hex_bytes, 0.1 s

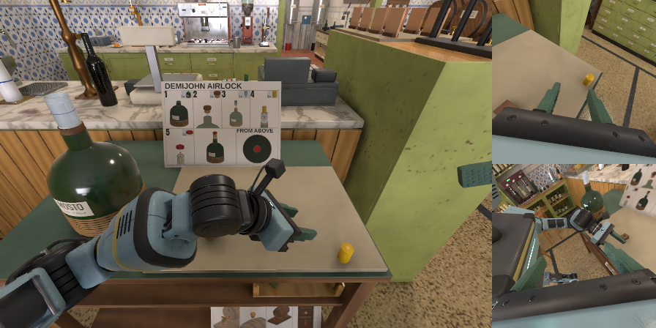R 203 121 109, -88 43 19, 30 19 94, 110. L 109 355 288, 74 59 33, 42 0 -91, 51. Head 15 36. Camera 480, 0 59 81, 100 0 0

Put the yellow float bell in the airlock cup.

8008008008008008000008518A38EE77E80485B894800800
